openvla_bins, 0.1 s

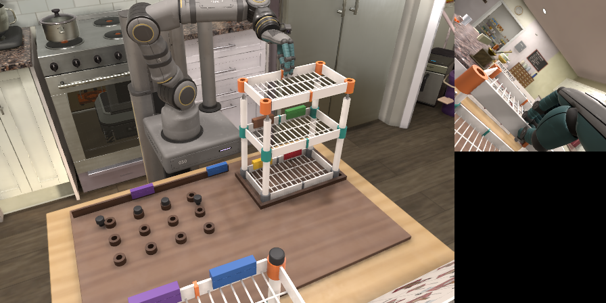R 148 -201 917, 15 99 8, 25 5 -97, 0, tips 13 35 103, 20 44 106, 6 45 107. Base. Camera 663, -3 -82 -57

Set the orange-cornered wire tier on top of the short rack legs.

129 128 128 127 127 127 0 128 128 128 128 128 128 128 128 128 128 128 128
